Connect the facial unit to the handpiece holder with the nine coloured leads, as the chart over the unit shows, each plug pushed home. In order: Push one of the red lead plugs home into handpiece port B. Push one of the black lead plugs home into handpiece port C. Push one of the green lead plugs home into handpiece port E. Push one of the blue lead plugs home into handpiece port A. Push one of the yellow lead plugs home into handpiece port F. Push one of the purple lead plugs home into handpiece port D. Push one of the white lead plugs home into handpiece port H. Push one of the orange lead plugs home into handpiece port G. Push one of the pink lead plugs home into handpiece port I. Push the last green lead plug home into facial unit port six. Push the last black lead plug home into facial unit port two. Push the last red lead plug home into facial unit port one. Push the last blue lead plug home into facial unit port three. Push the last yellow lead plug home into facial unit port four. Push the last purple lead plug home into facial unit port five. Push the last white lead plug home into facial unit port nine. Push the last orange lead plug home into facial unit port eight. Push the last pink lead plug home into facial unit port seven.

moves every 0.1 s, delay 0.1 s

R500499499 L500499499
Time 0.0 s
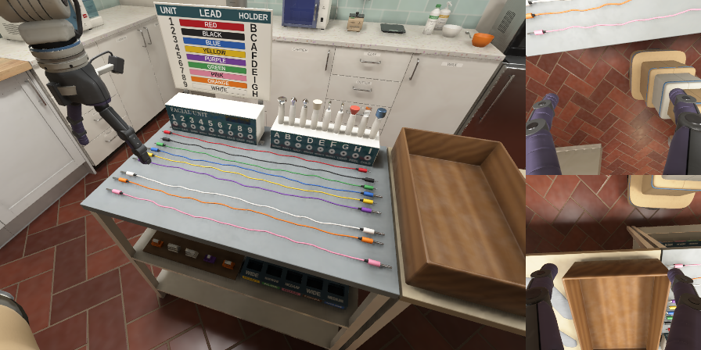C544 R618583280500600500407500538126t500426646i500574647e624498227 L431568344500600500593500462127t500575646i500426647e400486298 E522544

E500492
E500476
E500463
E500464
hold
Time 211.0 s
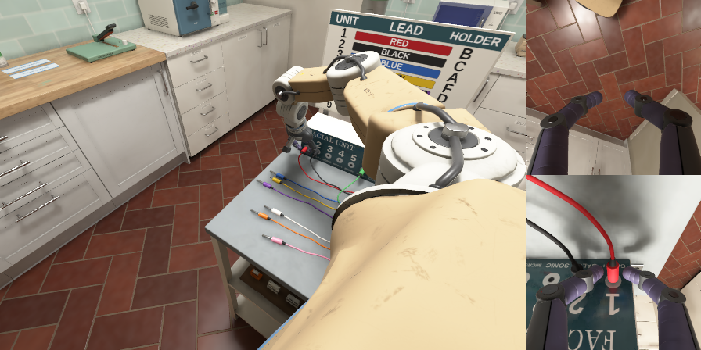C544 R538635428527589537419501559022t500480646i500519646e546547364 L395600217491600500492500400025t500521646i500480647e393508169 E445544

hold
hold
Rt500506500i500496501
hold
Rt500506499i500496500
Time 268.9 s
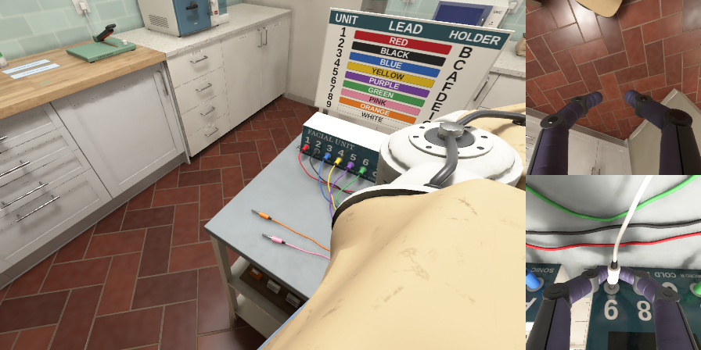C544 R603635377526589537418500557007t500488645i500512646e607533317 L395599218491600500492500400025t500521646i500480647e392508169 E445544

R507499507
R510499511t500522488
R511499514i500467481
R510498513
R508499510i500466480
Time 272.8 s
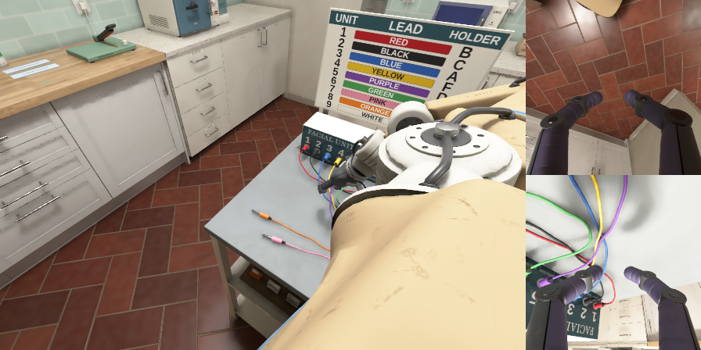C544 R545626372483589542407500463024t500479646i500520647e602533328 L395599218491600500492500400025t500521646i500480647e393508169 E445544

R464502494500482501500
R464502494500482500500e486509520
R464502493500481500500e485509521
R464502493500482500500e483509521
R464503492500482501500
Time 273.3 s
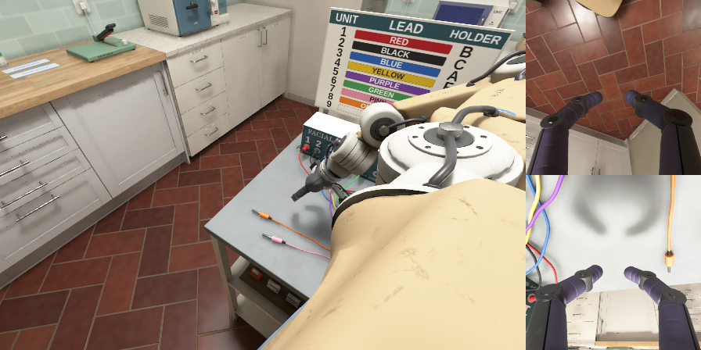C544 R525629368470589533426500433024t500479646i500520647e595538339 L395600218491600500492500400025t500521646i500480647e392508170 E445544

R465504492500482501500
R467504489500482500500
R468504488500483500500
R474504487500488500500
R481504487500494500500e483508513
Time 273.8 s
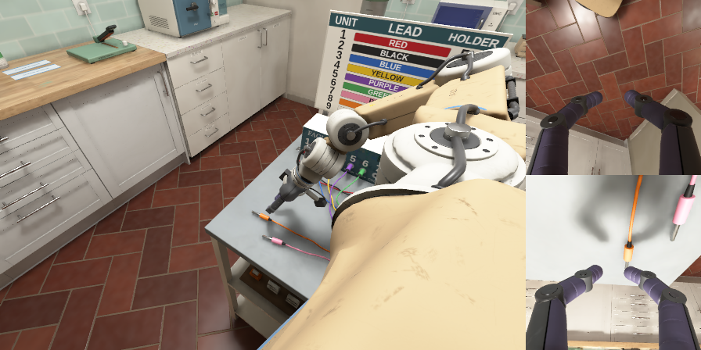C544 R506633363461589523450500413024t500479646i500520647e582541351 L395601218491600500492500400025t500521646i500480647e392509170 E445544

R490501491
hold
hold
hold
R500499499
hold
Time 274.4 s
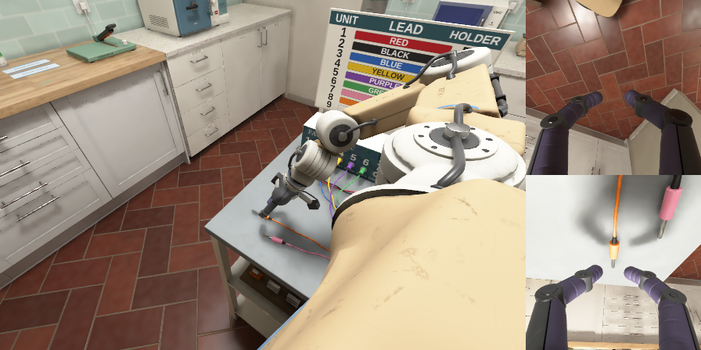C544 R504632361460589522451500413024t500479646i500520647e580542352 L395599218491600500492500400025t500521646i500480647e393508169 E445544

R500504499t500503499i500496499
R499514499t500506498i500491497
R499519500501500501500t500502499i500497499
R501518500t500499501i500502501
R502513499i500504502
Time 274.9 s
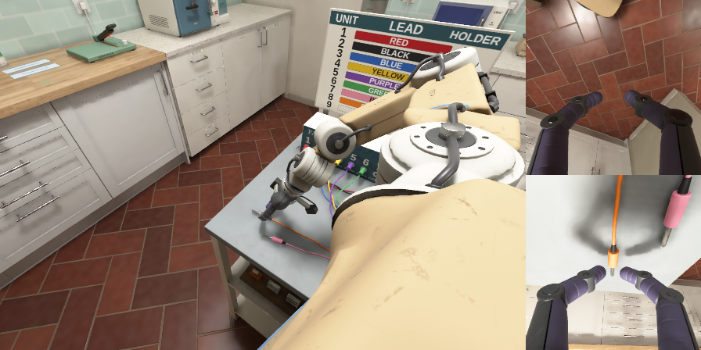C544 R503639361460589522451500413015t500483645i500515645e577543354 L395599218491600500492500400025t500521646i500480647e393508169 E445544

R501510498
R500506498
R501502499
hold
hold
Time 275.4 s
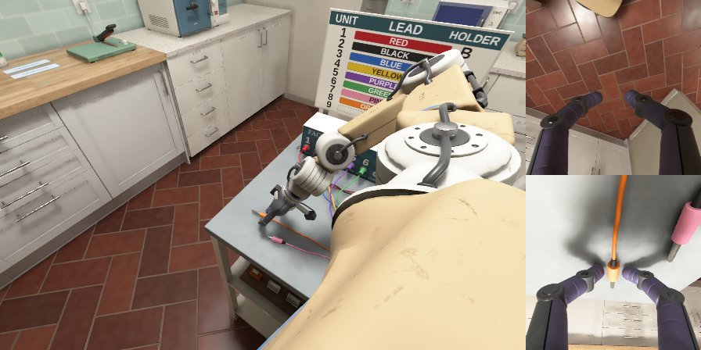C544 R503642361459588523451500413020t500481646i500518646e576544355 L395599218491600500492500400025t500521646i500480647e393508170 E445544

Rt500505500i500495500
hold
hold
Rt500505500i500495500
Rt500505500i500495500
Rt500505500
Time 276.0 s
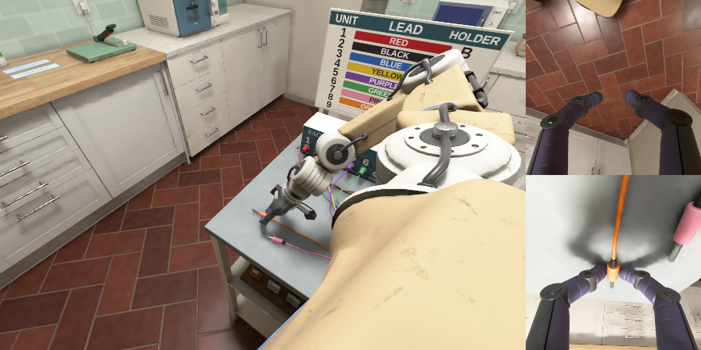C544 R503642362460588523451501413011t500485646i500513647e576544355 L395599218491600500492500400025t500521646i500480647e393508169 E445544

Rt500504498i500494498
Rt500512494i500483492
Rt500520490i500473485
Rt500521489i500471483
R503497499t500520490
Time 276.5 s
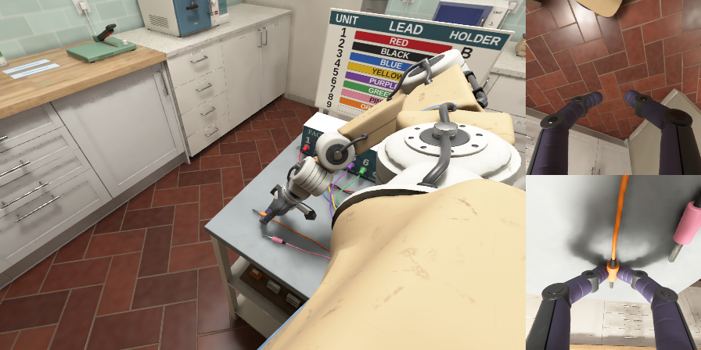C544 R503642362460588523451501413006t500487645i500510646e576544355 L395599218491600500492500400025t500521646i500480647e393508169 E445544

R505490501499502499500i500472484
R510483506500507500500t500517492i500475487
R518481510500513500500t500511496i500484493
R523482512500517500500t500508497i500488495
R526485512500518500500t500511496i500484493
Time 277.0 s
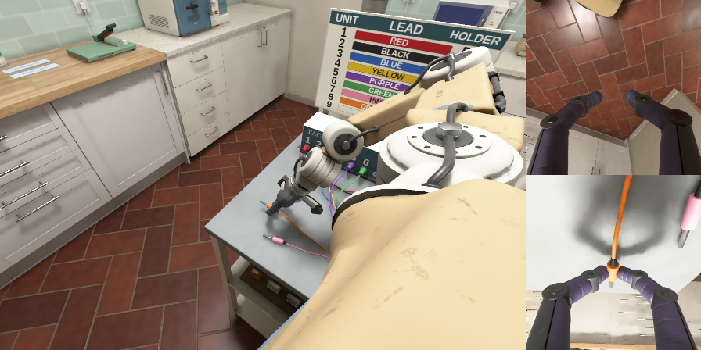C544 R511635366464589529437500423007t500487646i500511646e583541350 L395599218491600500492500400025t500521646i500480647e393508169 E445544

R528487511500518500500t500513494i500481491
R529488510500518500500t500511495i500484492
R530490509500518500500t500509496i500487494
R530491507500518499500
R531492506500519499500
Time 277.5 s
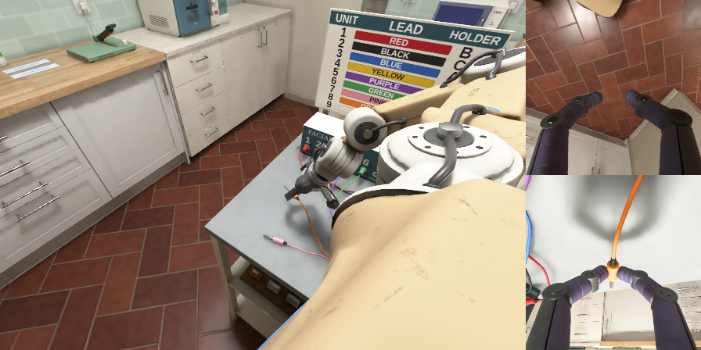C544 R527629372476589539414500449007t500487646i500511646e592538342 L395599218491600500492500400025t500521646i500480647e393508169 E445544

R531493504500518500500t500510496i500485494
R532493503501518500500t500509496i500487494
R532494502501518499500
R532495501500518499500e508498491
R532495501500519500500
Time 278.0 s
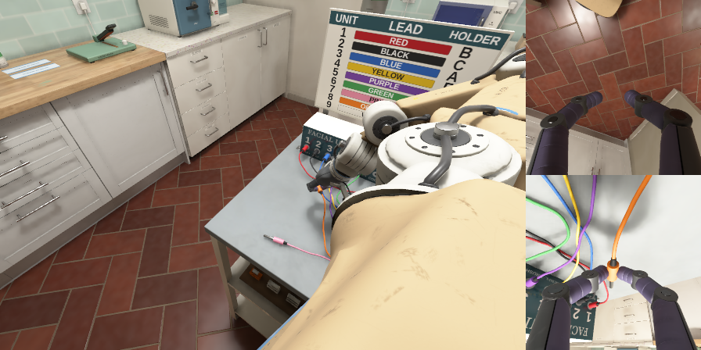C544 R545627374491589545402500481007t500487645i500511646e598535335 L395599218491600500492500400025t500521646i500480647e393508169 E445544

R533496500500519500500
R533497499500518499500
R533498498500518499500
R533499498500518500500
R532500497500518500500
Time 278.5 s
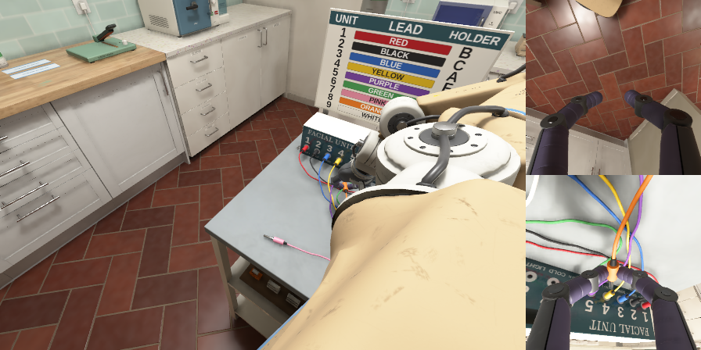C544 R563626374507589545401500516007t500487645i500511646e602531329 L395599218491600500492500400025t500521646i500480647e393508169 E445544

R533500497500519499500e503499494
R532501497501518499500
R532504498501518500500
R532506499500517500500
R533509502500516500500
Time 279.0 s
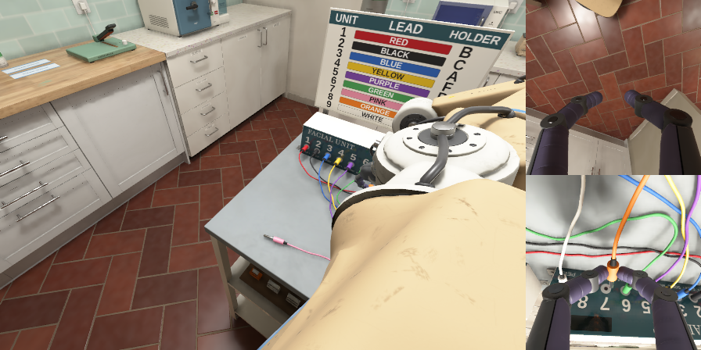C544 R581628374522589540413500549007t500487645i500511646e604530325 L395599218491600500492500400025t500521646i500480647e393508169 E445544

R529511506500512500500
R522511511t500510496i500485493
R514508510t500512495i500482491
R506502504t500514494i500479490
Rt500513495i500482491
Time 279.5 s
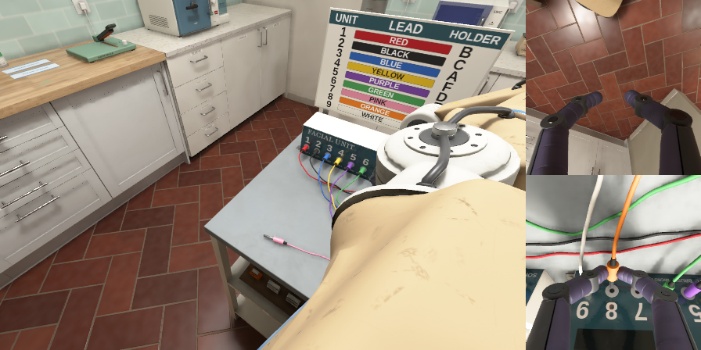C544 R592634378526589537418500558007t500487645i500511646e604532325 L395599218491600500492500400025t500521646i500480647e392508169 E445544

Rt500509497i500487495
Ri500487494
R501499501t500512495i500482492
R502499504500499500500t500513494i500481491
R502499504t500514494i500480490
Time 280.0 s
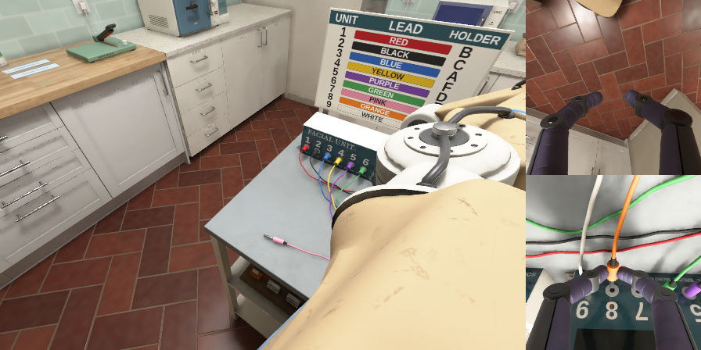C544 R592634379526589537418500557007t500487646i500511646e603532326 L395599218491600500492500400025t500521646i500480647e392508169 E445544

R503499503
R504498504
R505498505
R505498505
R504499504
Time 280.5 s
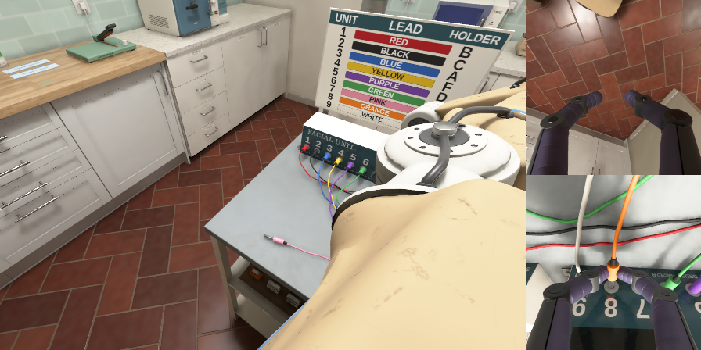C544 R594634382526589537418500557007t500487646i500511646e603532326 L395599218491600500492500400025t500521646i500480647e392508169 E445544

R503499503e501505499
Re501504499
hold
R500498499
hold
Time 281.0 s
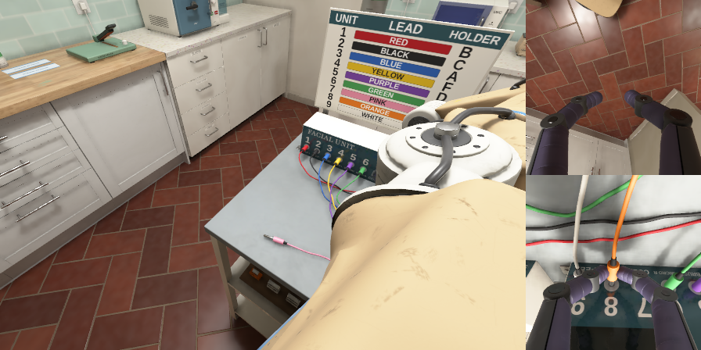C544 R595634383526589537418500557007t500487646i500511646e603533326 L395599218491600500492500400025t500521646i500480647e392508169 E445544

Rt500507497i500489496
Rt500501500i500499500
Rt500498500i500502500
Rt500496500i500504500
Rt500494499i500506499
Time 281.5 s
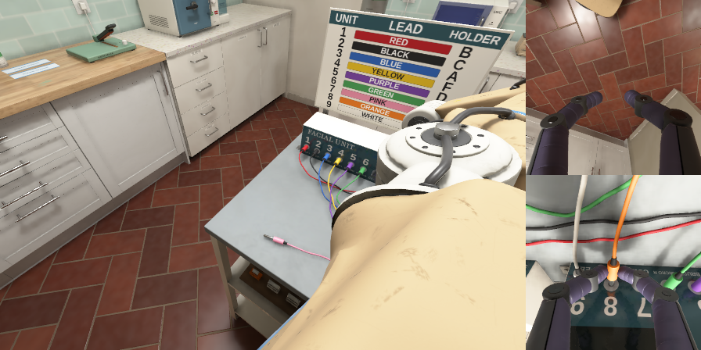C544 R595634383526589538418500557012t500485646i500513647e603533326 L395599218491600500492500400025t500521646i500480647e392508169 E445544

Ri500506500
Rt500497500
hold
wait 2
R500500498
R500501498500501500500
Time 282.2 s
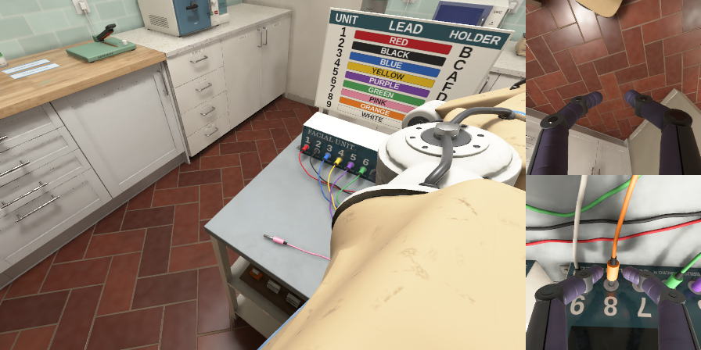C544 R595634383526589538418500557022t500480646i500519646e603533326 L395599218491600500492500400025t500521646i500480647e392508169 E445544

R500501499
R501500499500501500500
hold
hold
hold
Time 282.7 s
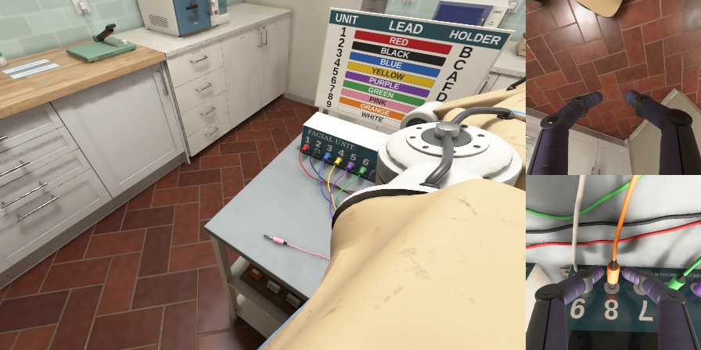C544 R595635383527589537419500558022t500480646i500519646e603533327 L395599218491600500492500400025t500521646i500480647e392508169 E445544

Rt500504500i500496500
hold
Rt500504500i500495500
Rt500504500i500495500
Rt500504500i500495500
Rt500504500
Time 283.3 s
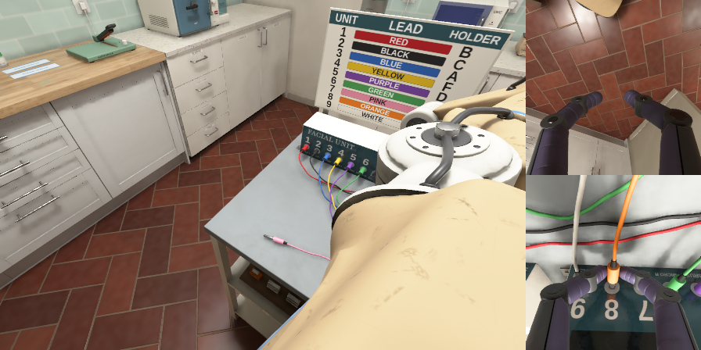C544 R595635383527589537419500558011t500486646i500514647e603533327 L395599218491600500492500400025t500521646i500480647e392508169 E445544

Rt500505498i500491496
Rt500515493i500476488
R502499502t500522488i500467480
R506499507500499500500t500520489i500470482
R510498511t500520490i500470483
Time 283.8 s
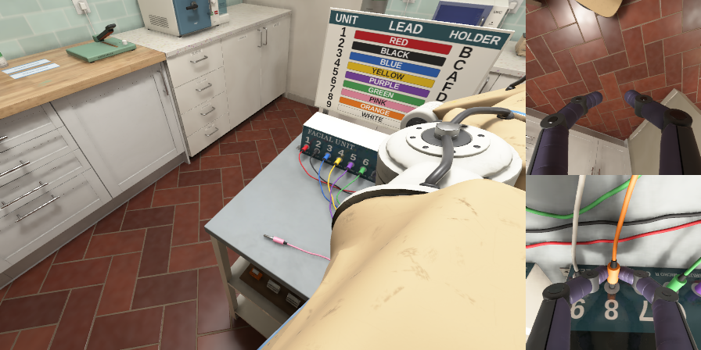C544 R596635384526589537418500558007t500488645i500512646e603533327 L395599218491600500492500400025t500521646i500480647e393508169 E445544

R511498514
R510498513t500520490i500469483
R508500509
R504499503
R501498500
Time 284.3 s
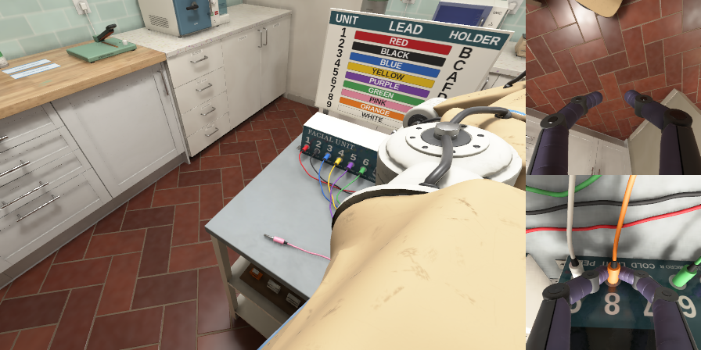C544 R599635388526589537418500557007t500488645i500512646e603533329 L395599218491600500492500400025t500521646i500480647e393508170 E445544

R500499498
R499498497
hold
hold
hold
Rt500510496i500483493
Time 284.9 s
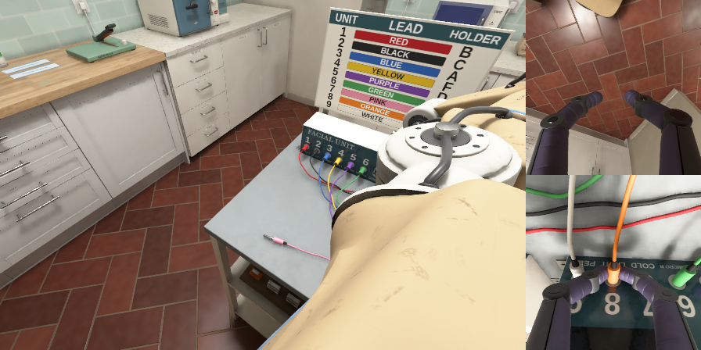C544 R598634387526589537418500557008t500487645i500512646e602533327 L395599218491600500492500400025t500521646i500480647e392508169 E445544

Rt500501500i500499500
Rt500498500i500502500
R500499499t500496500i500504500
R500499499t500497499
hold
Rt500499500i500502500 L500498499
R501493499t500499501e495486507 L501494499e495507499
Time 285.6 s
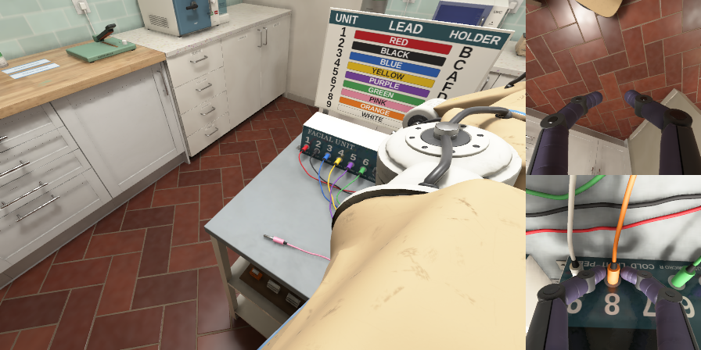C544 R598635387526589537418500557017t500483645i500516647e602533328 L395599218491600500492500400025t500521646i500480647e392508169 E445544

R500485499t500499501e490469514 L501486499e490511498
R499478499i500501500e487461516 L500479498e491506498
R500475499t500499500e488462513 L499476498e496495499
R501475499e490466510 L500476499e499486501
R500477498e490469510 L501478499e500481501
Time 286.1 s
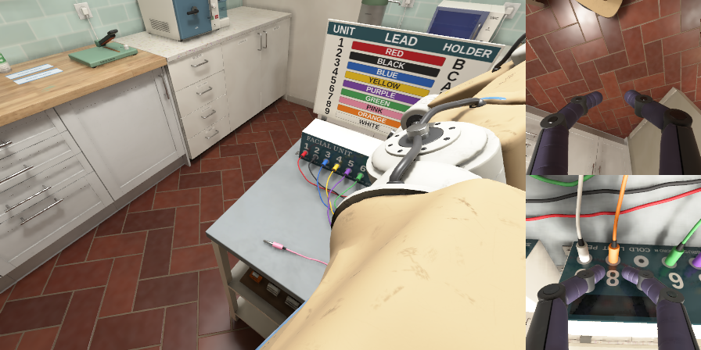C544 R598633387526589537418500557020t500482646i500518647e596524335 L394597218491600501492500400025t500521646i500480647e389517168 E445544

R500484498e488474512 L501484499e499483502
R501492499e489483513 Le499490502
Re494494507
R500498499 L500499498
hold
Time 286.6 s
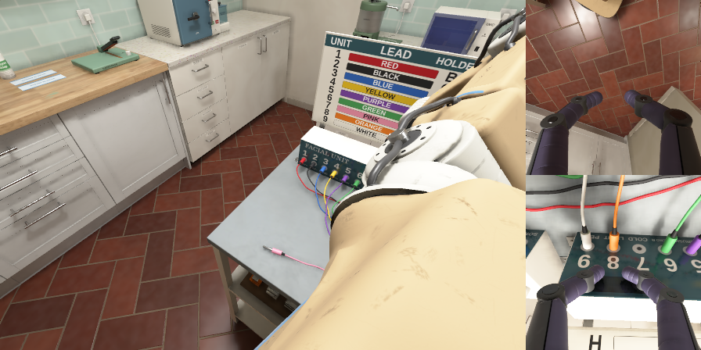C544 R598635387526589537418500557020t500481646i500518647e592522339 L394599218491600500492500400025t500521646i500480647e389518168 E445544

hold
R490498492t500498500i500503500
R478500485500499500500
R473500483500493500500t500498500i500502500
R473501483500487500500
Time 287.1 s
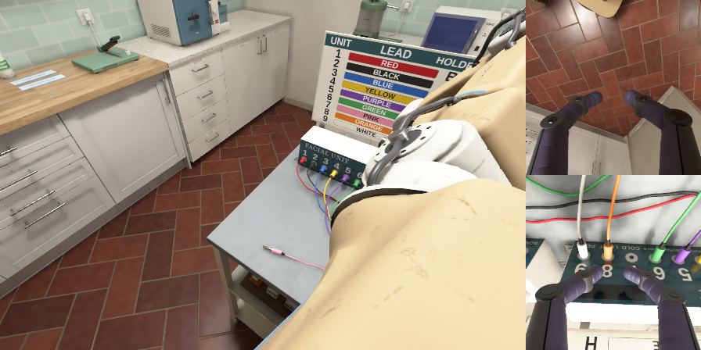C544 R590635383525589538416500554024t500479646i500520647e592522339 L394599218491600500492500400025t500521646i500480647e389518168 E445544

R474501483500484500500
R474501484500482500500
R473501485500482501500
R473502485500482501500
R474502486501482500500
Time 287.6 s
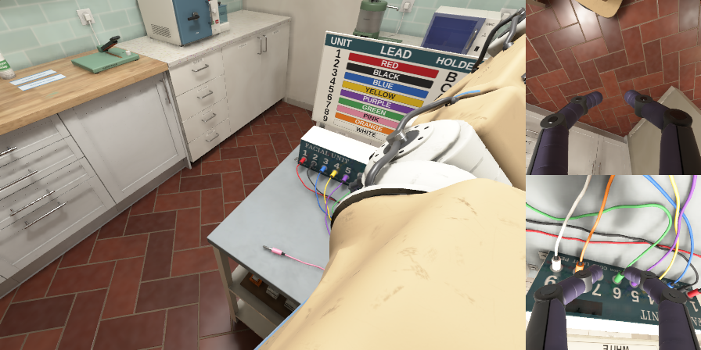C544 R574637375511589544403500524025t500479646i500520647e592522340 L394599218491600500492500400025t500521646i500480647e389518169 E445544

R475501486501482500500
R475501485500482501500
R474502485500482501500
R474502486500482501500
R473502486500482500500
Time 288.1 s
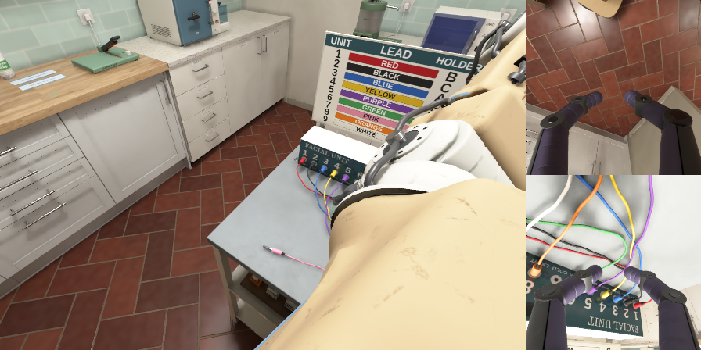C544 R559639368495589545401500489025t500479646i500520647e591525341 L394599218491600500492500400025t500521646i500480647e389518169 E445544

R474501486500482500500
R474501486500482501500
R474502486500482501500
R474503486500482500500
R475502486500482500500
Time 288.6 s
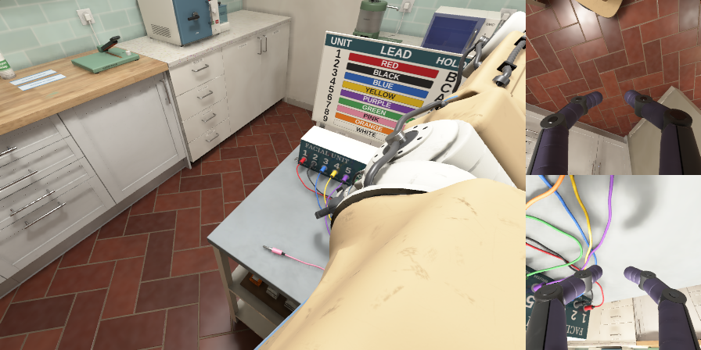C544 R545641361481589541410500457025t500479646i500520647e589530345 L394599218491600500492500400025t500521646i500480647e389518169 E445544

R474502485500482501500
R474502485500482501500
R474502486500482500500
R475503486500482500500
R475503485500482500500
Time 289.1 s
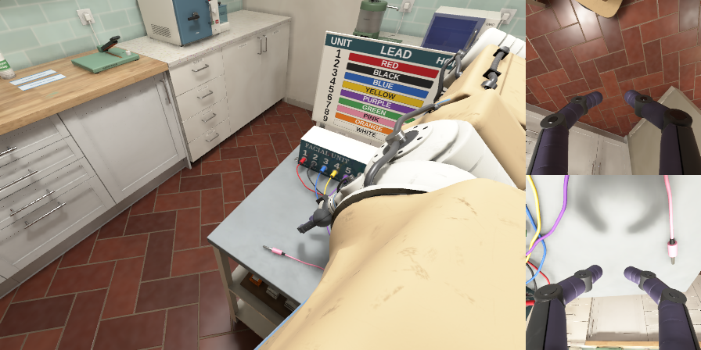C544 R530643353468589531430500428025t500479646i500520647e586535348 L394599218491600500492500400025t500521646i500480647e389518169 E445544

R475503485500482501500
R476503484500483501500
R476504484500483500500
R477504483500483500500
R481504485500488500500
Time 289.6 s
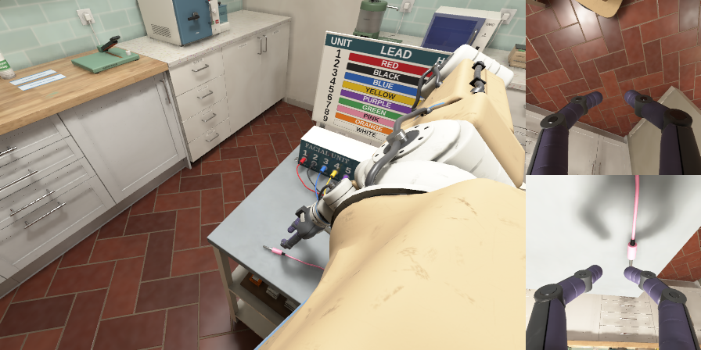C544 R516645345459589519457500409025t500479646i500520647e581542352 L394599218491600500492500400025t500521646i500480647e389518169 E445544

R485504485500493500500
R492501491
R499499496
hold
R501499499
